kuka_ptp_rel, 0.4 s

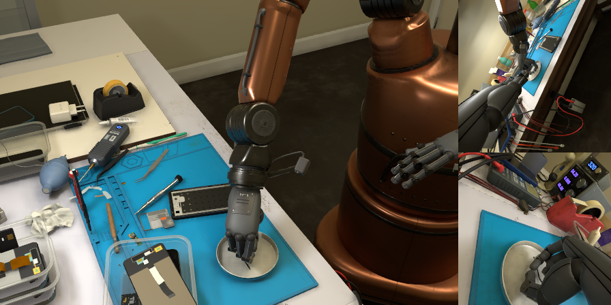R joints 22 53 2 78 20 9 -48, 636 -314 758, 5 10 -99, 100 4 5, 0, tips 15 31 91, 15 47 92, 6 37 57, -9 35 50. L joints 1 39 23 112 -56 6 0, 486 -43 867, 15 -3 -99, -47 88 -10, 24, tips 46 -87 62, 22 -120 81, 4 -128 85, -15 -121 82. Torso joints 15. Camera 1158 -187 1399, -75 -24 -62, -31 95 0

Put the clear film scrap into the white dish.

R: GRIP(6.7)
R: SET_thumb({thumb_x 0.0, thumb_y -6.0, thumb_z 0.1})
R: SET_index({index_x -1.0, index_y 7.1, index_z -0.8})
R: SET_middle({middle_x 0.0, middle_y 0.0, middle_z 1.1})
R: SET_ring({ring_x 0.0, ring_y 0.0, ring_z 1.1})
L: GRIP(24.2)
